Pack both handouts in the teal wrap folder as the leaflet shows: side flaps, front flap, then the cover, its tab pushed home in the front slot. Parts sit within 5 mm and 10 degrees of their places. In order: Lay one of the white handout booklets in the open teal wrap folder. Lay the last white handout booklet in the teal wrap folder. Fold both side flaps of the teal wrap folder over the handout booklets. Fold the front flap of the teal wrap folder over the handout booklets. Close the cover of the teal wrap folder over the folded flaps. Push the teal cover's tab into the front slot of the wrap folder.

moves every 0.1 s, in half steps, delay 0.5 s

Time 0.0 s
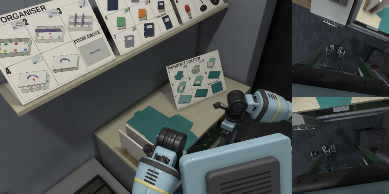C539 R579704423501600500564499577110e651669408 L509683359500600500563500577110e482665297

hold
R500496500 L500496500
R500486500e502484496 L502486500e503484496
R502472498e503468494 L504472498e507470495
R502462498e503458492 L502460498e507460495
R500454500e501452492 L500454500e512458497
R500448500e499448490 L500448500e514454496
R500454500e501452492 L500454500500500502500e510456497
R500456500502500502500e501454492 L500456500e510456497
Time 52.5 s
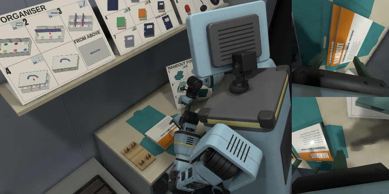C539 R545752513478595478568531566000e629691551 L525749480474586543439451562085e523739391

hold
hold
L502500498500500500500
hold
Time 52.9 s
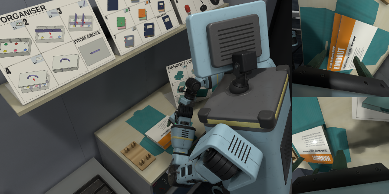C539 R542755513476594476567534566000e628692551 L522751478480595524433469567085e523737398

L500500500
hold
hold
R500522500 L494516501e493500493
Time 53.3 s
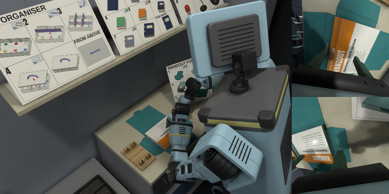C539 R542755513475594476567534566000e628692551 L521752478483597517432476569085e523736401

R502540498 L490530501e492502487
R502536498 L490532501
R500520500 L494524503
R500514500 L497512506
R500514500 L495504509
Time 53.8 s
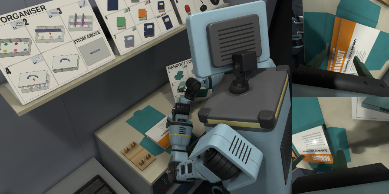C539 R542755513475594476567534566000e628692551 L521752478483597517432476569085e523736401

L493500507
L493500505
L493500505
L495500507
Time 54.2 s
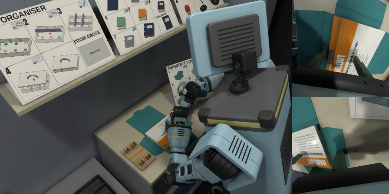C539 R542762513476594476567534566000e627695550 L520759478483597517432476569085e522736398

R500510500 L497500504
L498496502500500498500
L502480502503502490500
L503464506506504479500
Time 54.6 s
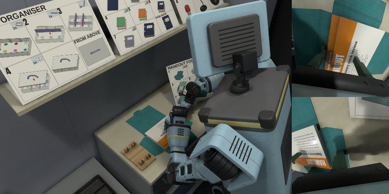C539 R542762513475594476567534566000e627695550 L518759479483597517432476569085e522736399

L483470522505504471500
L459482543504504465500e474470535
L450494556500502464500e455454542
L451500558498502464500e451444548
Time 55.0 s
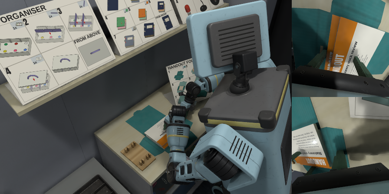C539 R542762513475594476567534566000e627695550 L518758480484597517431477569085e522735400

L452502554496500466500e453438548
L453504548496498468500e461436547
L469512528495498474500
L489520509496498480500
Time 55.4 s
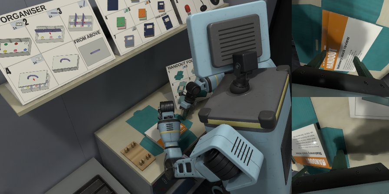C539 R542762513475594476567534566000e627695550 L513752486507598520430491570085e519732404

L500522500494498487500
L503518496
L507512493
L509506491500500500500
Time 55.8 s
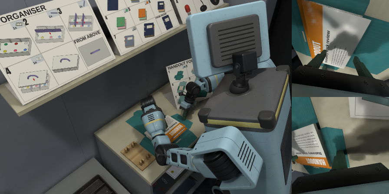C539 R542762513475594476567534566000e627695550 L504753497531593517430511570085e510719415

L509500491
L507500493
L505502493
L507502493
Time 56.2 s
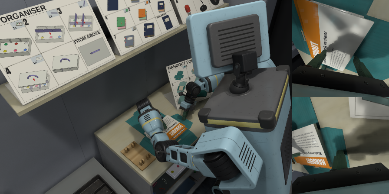C539 R542762513475594476567534566000e627695550 L504757497539591514431519569085e510716418

L507500493
L505500495
L503500496
L500500500498500498500
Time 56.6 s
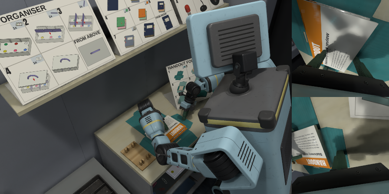C539 R542762513475594476567534566000e627695550 L506757495539591514431519569085e510719415

L493496507493500493500e484472518
L488490514488500487500e476450531
L487492512491500491500e483460526
hold
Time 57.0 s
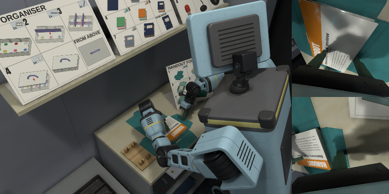C539 R542762513475594476567534566000e627695550 L507757494539591514430519569085e511720414

hold
hold
hold
hold
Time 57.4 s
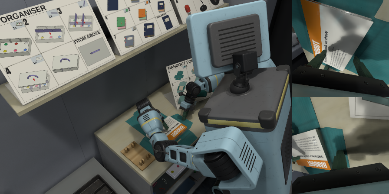C539 R542762513475594476567534566000e627695550 L506756495544589509432527568085e508715417

hold
hold
L498500502
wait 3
L500506504496502497500
L501512506493502495500
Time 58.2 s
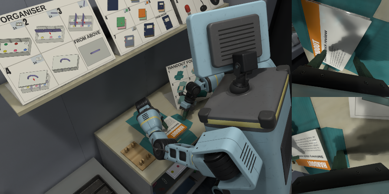C539 R542762513475594476567534566000e627695550 L506756495544589509432527568085e508713418

L500516504
R502510500 L500516502
R508510501 L506514501
R514510502 L515512504
R521512506 L521510506
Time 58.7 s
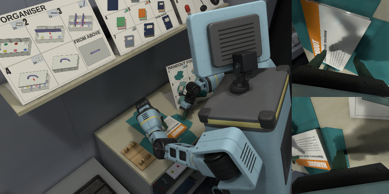C539 R542762513475594476567534566000e627695550 L506756496545589507433529568085e508712420

R527512507 L527510507e504504500
R529512507 L527510505e500502500
R525512505 L525510503e502502500
R517512504
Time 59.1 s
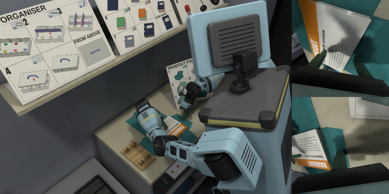C539 R542762513474594476567535566000e628695550 L506758496546589506433530568084e508711421

R510508503 L512506501
R508492503 L510492499
R506476501 L508478499e492492501
R500476500 L504478500e490490499
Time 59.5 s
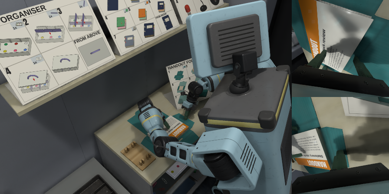C539 R546762513474594476567535566000e631693550 L509758497545589507432529568085e509712420

R500490500
hold
hold
R500492502503500496540 L507484489509500507500
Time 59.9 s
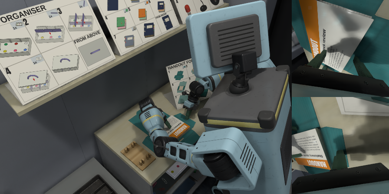C539 R548761514475594476567534565000e633692550 L511757498545589506433530568085e509712420

R500486500509500491540 L513468476516500514500
R500482498511500489540 L514466468516504516460
R500480500511500489530e472494505 L503482471512518513500
R500478502512500486500 L491496475507528509500
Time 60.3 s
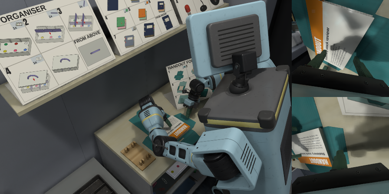C539 R548758514475594476567534566000e633691551 L511755498546588506433531568085e507711420

R500478502514500486500 L485500476505532507500
R500476500514500486500 L483500476505532507500
R500474500514500486500 L485500476505532507500e472482483
R500480500512500486500 L485500476503532508500e465478480
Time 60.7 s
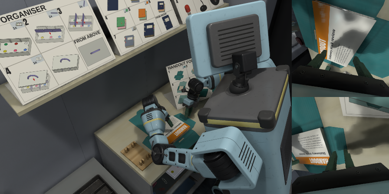C539 R548756514481596481569527567029e630691551 L513749493539591514432518571076e506718412

R498488502 L483500474505532507500e472484481
L485502474505532507500e478492481
L485500476505532509500e474484481
L485500476505532509500e472480481
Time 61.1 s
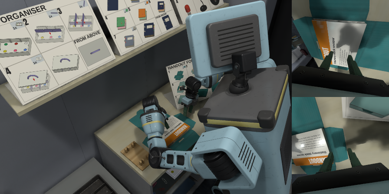C539 R548750514490599491571513569045e623690552 L510748488535593510448510585045e502718409

L483500476505532507500e476484481
L483500476505530507500e482490482
L485502476503530508500
L485500476505532509500
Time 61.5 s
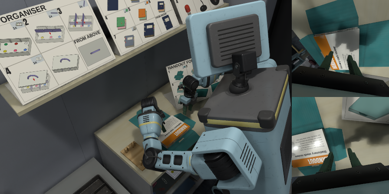C539 R548747515496600497572505569045e618690552 L507748483531595506470504595045e496714405

L483500476505532509500
L483498478505532507500
L483500478505532507500
L485500478505532507500
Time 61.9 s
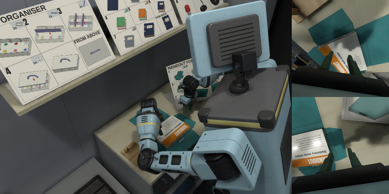C539 R548747515496600496572505569045e618690552 L503748477525597503493499600045e490711400

L483500476505532509500
L483500476505532509500
L483500476503532508500
L483500478503532508500
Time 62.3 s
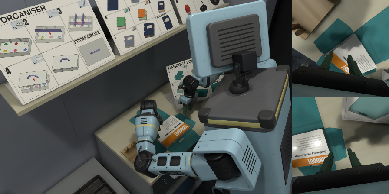C539 R548747515496600496572505570045e618690552 L500748472519598501517495598045e487710396

L485498480505530507500
L485498478505530509500
L483500478505530509500
L486500482505526507500
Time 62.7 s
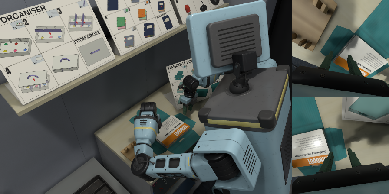C539 R548747515496600496572505570045e618690552 L496748467513599501541493591045e484708391

L493500489502516504500
hold
hold
R502520500 L498520500
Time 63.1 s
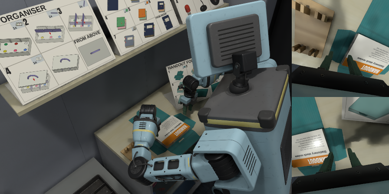C539 R548747515496600496572505570045e618690552 L493748462507600502562494578045e482707386

R502540498500502500500 L496538500500502500500
R500548498 L496548498500504500500e503510494
R500544498 L496544498500504500500
R502536500 L496534498
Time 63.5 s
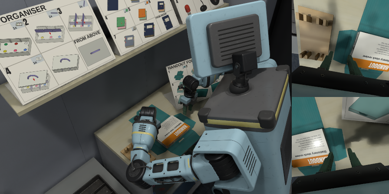C539 R548747515496600496572505570045e618690552 L491748460503600504572495569045e480706382

R500524500 L500522500
R500518500 L500518500
R500518500 L500518500
R500518500 L500518500
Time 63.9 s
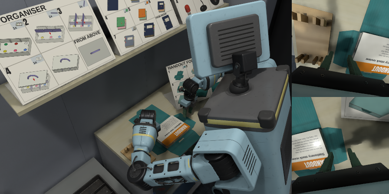C539 R548754514496600496572505569045e619693551 L490754460504600504573495568045e481708381

R500516500 L502516500
R500510500 L502512500
hold
hold
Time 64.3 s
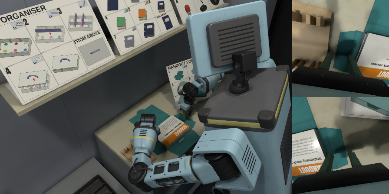C539 R548760514496600496572505569045e619695550 L490760460504600503573495568045e482710381

R498508496 L504510502
R495506495 L507508505
R493506493 L509508507
R491504491 L511506509
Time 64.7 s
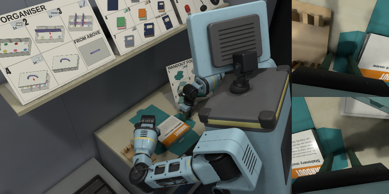C539 R548762514496600497572505569045e618696550 L490762460503600504573495568045e483710381

R489502489 L513504510503502496500
R491502489 L513502510
R493500493
hold
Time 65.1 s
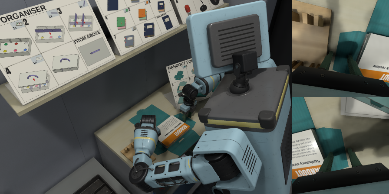C539 R548762514497600498572504569046e618696550 L490762460502600503573497568046e483710382

R495496495 L504498503
R495492495 L504494503
R496488497 L504490503
R498488496 L502488504
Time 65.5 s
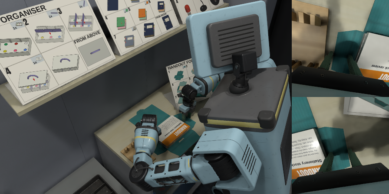C539 R547762513497600498572504569046e616697549 L491762461503600503574496568045e483711383

R504494503 L496494497
R512498513 L489498489
R509504511 L491504491
R504508503 L498508496
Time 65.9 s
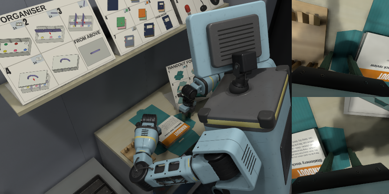C539 R547762513497600497572504569046e616697549 L491762461503600503573496568046e483711382

R500512500 L500512498
R498510500 L500510500
R498506496 L502508504
R495502493 L507504507
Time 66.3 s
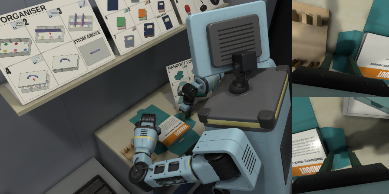C539 R548760514496600497572505569045e618696550 L490760460504600504574495567045e483710381

R491502491 L509504509
R491502493 L511504511
R493502495
hold
